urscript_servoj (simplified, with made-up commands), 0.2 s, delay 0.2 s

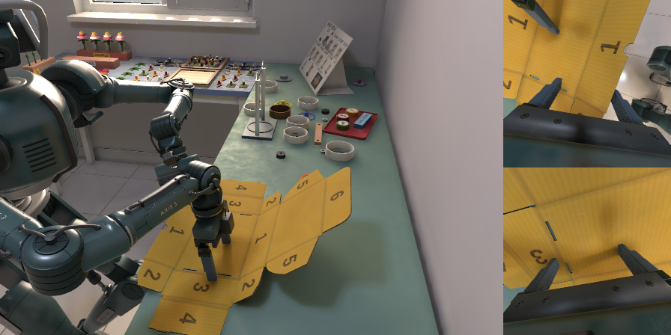R joints 79 22 -83 86 74 -89 63, 519 -70 776, 13 0 -99, 1 100 0, 110. L joints 70 48 -80 130 -122 72 -4, 401 86 793, 36 -33 -87, -93 -11 -34, 91. Torso joints 251. Base. Camera 721 -722 1415, -16 84 -51, 98 19 0
right: servoj([1.3863, 0.3900, -1.4550, 1.5011, 1.2862, -1.5457, 1.1067])
right: rq_move(0)
left: servoj([1.2226, 0.8366, -1.3965, 2.2753, -2.1243, 1.2601, -0.0707])
left: rq_move(45)
set_torso([0.251])
set_base([0.000, 0.000, 0.0000])

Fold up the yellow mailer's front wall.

right: servoj([1.3639, 0.3882, -1.4696, 1.4943, 1.2784, -1.5263, 1.0993])
left: servoj([1.3388, 0.7599, -1.3476, 2.0778, -1.8663, 1.3187, -0.2275])
left: rq_move(46)
set_base([0.000, 0.000, -0.0002])
